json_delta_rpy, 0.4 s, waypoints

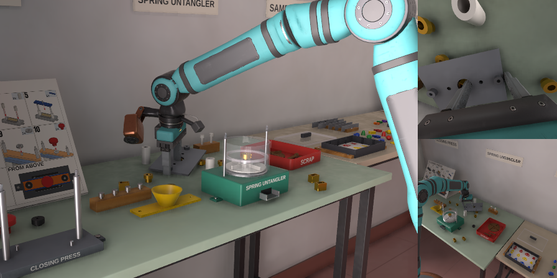R 797 153 20, 13 -13 -98, -49 86 -18, 72. Camera -207 982 396, 70 -68 -23, -69 -72 2

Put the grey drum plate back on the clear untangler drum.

{"arm": {"position": {"x": -0.2, "y": -0.1, "z": 0.2}, "rotation": {"roll": 0.1, "pitch": -0.4, "yaw": 0.0}, "grip": 0.54}}
